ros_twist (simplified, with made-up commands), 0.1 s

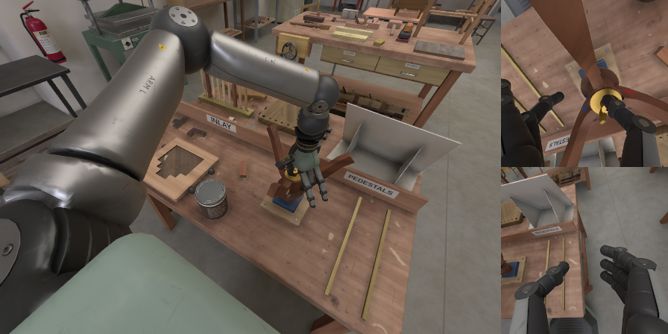R 503 -369 1125, 70 9 -71, -3 -99 -15, 48, tips 0 -33 145, 23 32 147, 0 32 147, -23 32 147. L 563 151 987, 1 0 -100, 49 87 1, 59, tips 0 37 145, 23 -103 129, 0 -40 146, -23 -102 129. Base. Head 33 48. Camera 120 41 1519, 56 37 -74, 55 -84 0

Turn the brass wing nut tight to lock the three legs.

right_twist: {linear: {x: 0.000, y: 0.000, z: 0.000}, angular: {x: 0.00, y: 0.00, z: 0.00}}
right_gripper: {position: 0.048}
right_thumb: {thumb_x: 0.000, thumb_y: 0.000, thumb_z: 0.000}
right_index: {index_x: 0.000, index_y: 0.000, index_z: 0.000}
right_middle: {middle_x: 0.000, middle_y: 0.000, middle_z: 0.000}
right_ring: {ring_x: 0.000, ring_y: 0.000, ring_z: 0.000}
left_twist: {linear: {x: 0.081, y: 0.025, z: -0.006}, angular: {x: 0.00, y: 0.00, z: 0.00}}
left_gripper: {position: 0.062}
left_thumb: {thumb_x: 0.000, thumb_y: 0.000, thumb_z: 0.000}
left_index: {index_x: 0.000, index_y: 0.000, index_z: 0.000}
left_middle: {middle_x: 0.000, middle_y: 0.000, middle_z: 0.000}
left_ring: {ring_x: 0.000, ring_y: 0.000, ring_z: 0.000}
cmd_vel: {linear: {x: 0.000, y: 0.000}, angular: {z: 0.00}}
head: {pan: 0.00, tilt: 0.00}
